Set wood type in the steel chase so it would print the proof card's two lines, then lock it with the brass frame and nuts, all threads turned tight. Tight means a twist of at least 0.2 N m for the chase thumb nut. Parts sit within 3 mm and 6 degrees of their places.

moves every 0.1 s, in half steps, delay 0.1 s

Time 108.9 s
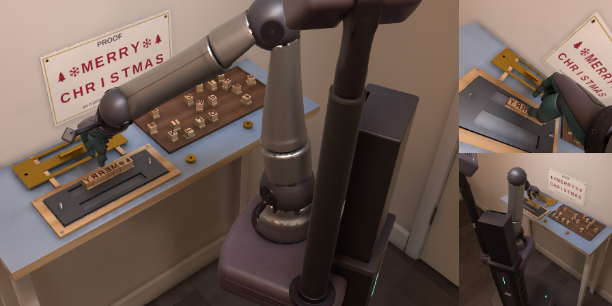C542 R428739515500600502437498578013t515527624i516566625m507543574r490540566l479539560e521639490

R574498621497512501500
R574502621500512500500
R574508619500510500500
R570518614500510500500
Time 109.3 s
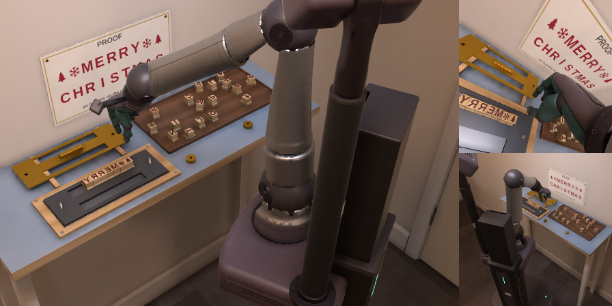C542 R440739535500600501443500582013t515527624i516566625m507543574r490540566l479539560e527638487

R563524602500510500500
R547524575500508500500
R532516547e502504527
R515508521
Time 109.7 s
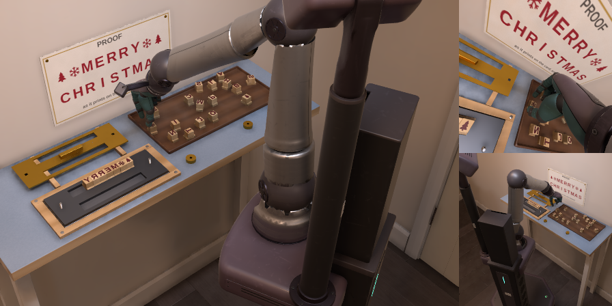C542 R450742553500600500447500585013t515527624i516566625m507543574r490540566l479539560e527639491

hold
R502500501
hold
hold
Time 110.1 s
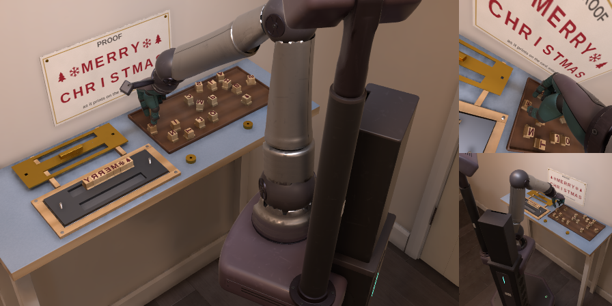C542 R452743556500600500448500585013t515527624i516566625m507543574r490540566l479539560e527639493

hold
hold
R501500498
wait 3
R503510499499502502500
R506522502
R506534502
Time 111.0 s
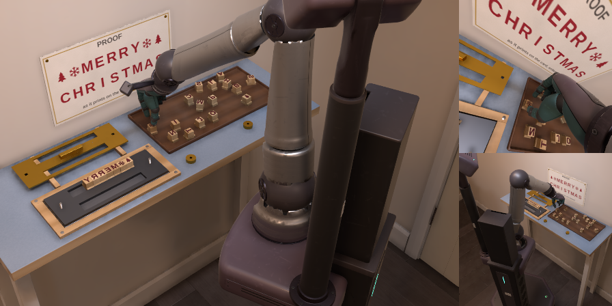C542 R452744556500600500448500586013t515527624i516566625m507543574r490540566l479539560e527639493

R503536502
R502528501
R500518500t500505500i500495500
R503508499
